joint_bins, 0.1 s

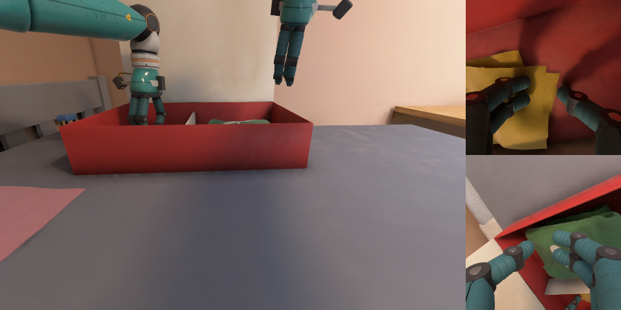R joints 125 40 -87 69 -87 75 70, 660 -34 960, 31 6 -95, -93 22 -29, 20, tips 0 -19 145, 12 18 146, -12 18 146. L joints 97 47 -58 49 -100 96 16, 647 279 825, -9 1 -100, 99 -8 -9, 30, tips 0 24 146, 12 -23 147, -12 -23 147. Torso joints 400. Base. Head 8 22. Camera 190 13 964, 92 13 -37, 14 -99 0

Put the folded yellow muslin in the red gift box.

128 128 128 128 128 128 128 41 128 128 128 128 128 128 128 128 128 127 129 128 130 128 128 129 60 128 128 128 128 128 128 128 128 128 128 128 128 128 128 128
